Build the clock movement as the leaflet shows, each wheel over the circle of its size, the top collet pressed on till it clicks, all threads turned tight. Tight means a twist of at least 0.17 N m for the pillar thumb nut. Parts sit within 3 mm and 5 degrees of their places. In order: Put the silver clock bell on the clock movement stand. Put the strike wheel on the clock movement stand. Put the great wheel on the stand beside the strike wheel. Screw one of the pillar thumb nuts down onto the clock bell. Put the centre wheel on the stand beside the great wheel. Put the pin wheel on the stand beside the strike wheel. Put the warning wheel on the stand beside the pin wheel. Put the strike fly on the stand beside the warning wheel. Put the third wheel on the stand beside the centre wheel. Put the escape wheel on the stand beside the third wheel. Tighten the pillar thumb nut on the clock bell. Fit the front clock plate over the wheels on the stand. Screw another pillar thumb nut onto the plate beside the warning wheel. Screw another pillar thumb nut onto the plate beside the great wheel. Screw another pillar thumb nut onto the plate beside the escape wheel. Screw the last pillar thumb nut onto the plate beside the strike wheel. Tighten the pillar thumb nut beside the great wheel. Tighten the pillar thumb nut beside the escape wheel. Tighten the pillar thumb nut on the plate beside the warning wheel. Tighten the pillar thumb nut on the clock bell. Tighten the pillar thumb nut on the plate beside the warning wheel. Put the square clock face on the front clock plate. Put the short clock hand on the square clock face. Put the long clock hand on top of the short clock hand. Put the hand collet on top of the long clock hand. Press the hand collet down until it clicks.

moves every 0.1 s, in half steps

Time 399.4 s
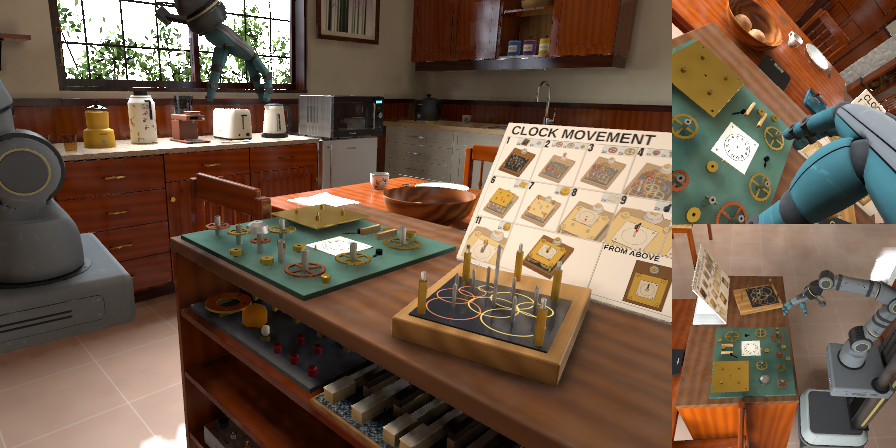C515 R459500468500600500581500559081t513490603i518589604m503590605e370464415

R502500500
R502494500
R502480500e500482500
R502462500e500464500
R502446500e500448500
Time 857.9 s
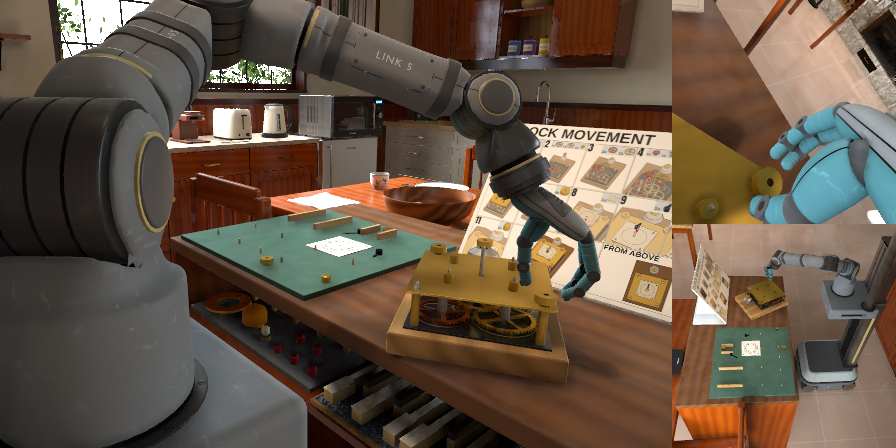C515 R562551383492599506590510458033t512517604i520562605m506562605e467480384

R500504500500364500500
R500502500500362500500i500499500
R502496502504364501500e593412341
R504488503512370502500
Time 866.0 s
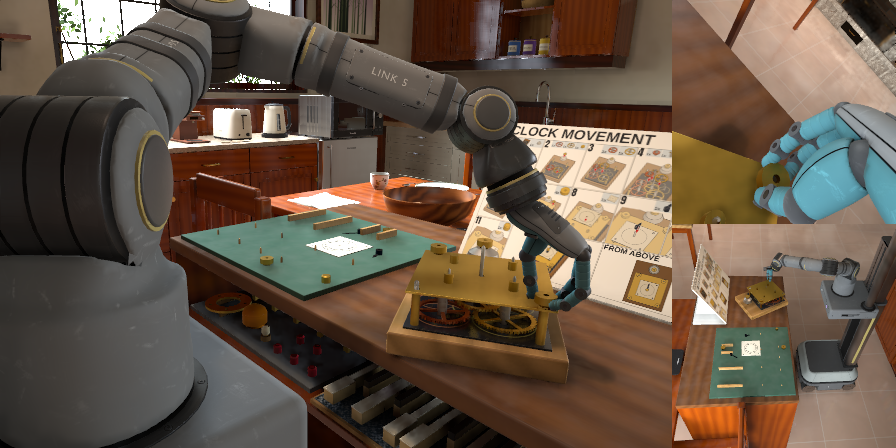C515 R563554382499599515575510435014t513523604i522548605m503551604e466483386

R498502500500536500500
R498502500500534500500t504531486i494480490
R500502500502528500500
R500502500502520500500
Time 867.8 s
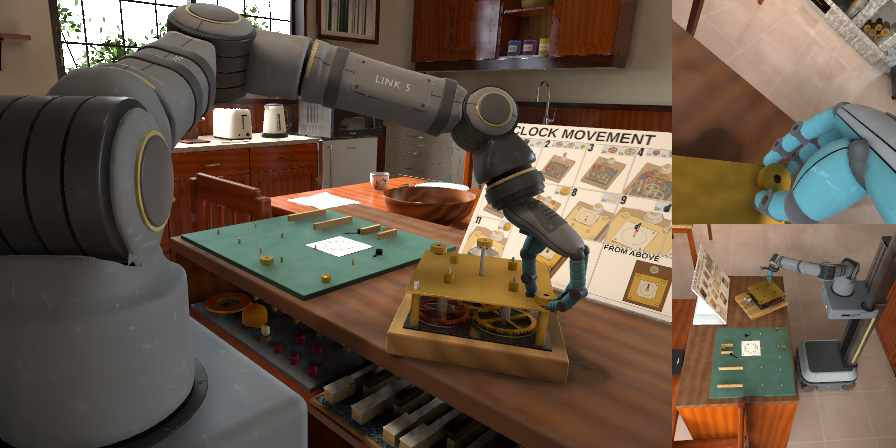C515 R563554382502599514561510422019t511521604i521552606m503553604e467489388

Rt501494500i500510500m501508501
R500500498t501496500i500511499m502510501
Ri499510499m502512501
Rt501500500i499503500m502511501
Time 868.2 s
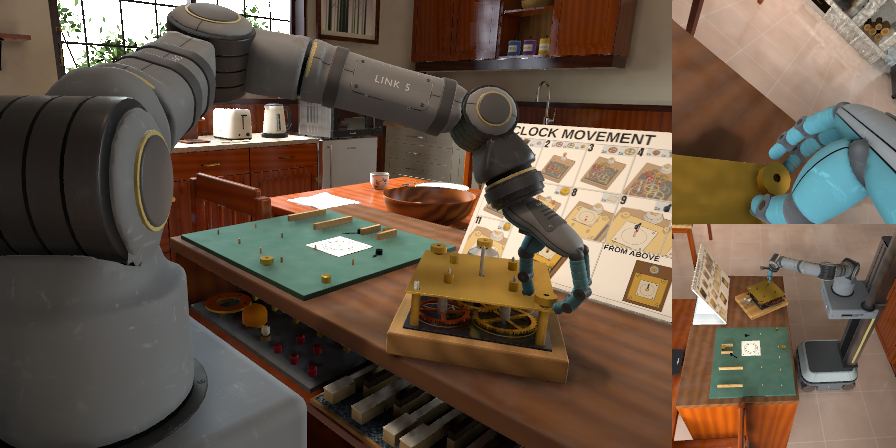C515 R562554382502599514561510422032t512517604i520562605m504561604e467489388

Ri500499500m503507501
Rm501498500
Rm500494500
hold
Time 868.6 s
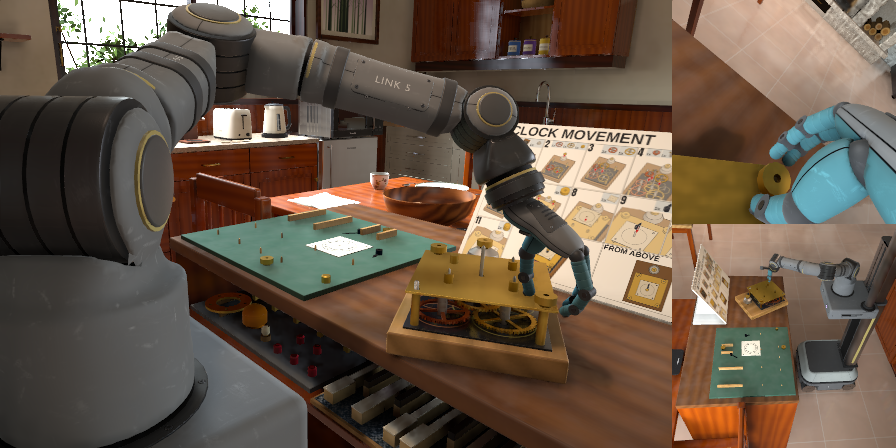C515 R562554382502599514561510422033t512517604i520561605m506565605e467489388

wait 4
R502500498
hold
hold
hold
R500492498502496500500
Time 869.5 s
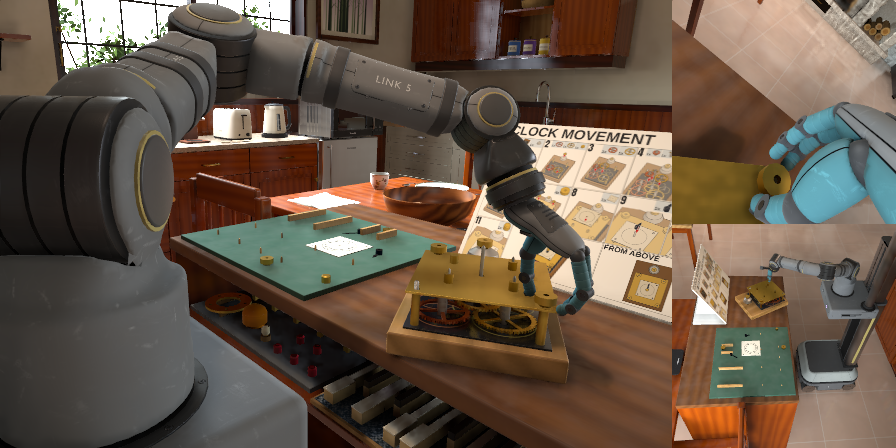C515 R563554382502599514561510422032t512517604i520561605m505561605e467489388

R500484498502488500500
R502478500502462500500
R504480501500434500500
R504486501500400500500
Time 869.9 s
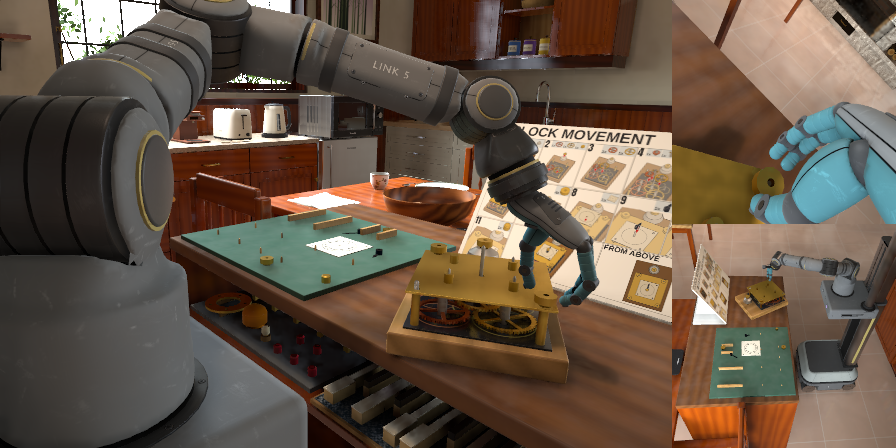C515 R563551382498599515577511437031t512517604i520561605m505561605e466483386

R504496501500378500500
R502500500500362500500
R504500503500356500500
R503494505500352498500e601418340
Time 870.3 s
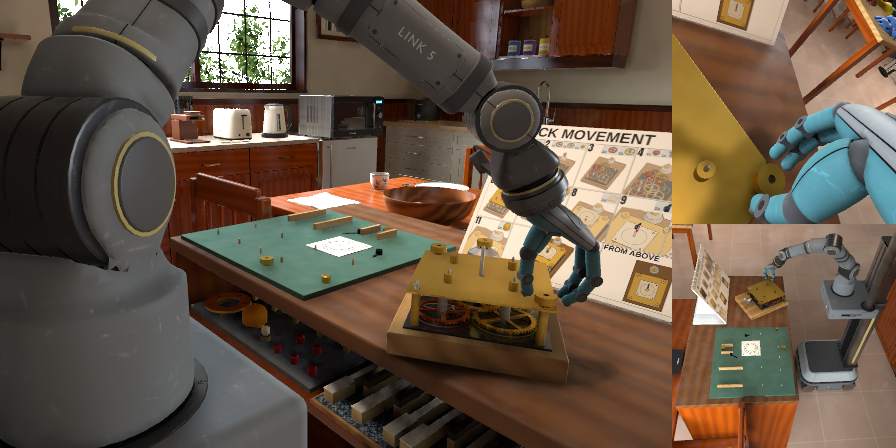C515 R562553382486599510599513504031t512517604i520561605m505561605e475463368

R505488507505350497500
R505486505521350495500
R505490505535350499500
R506492503536350503500
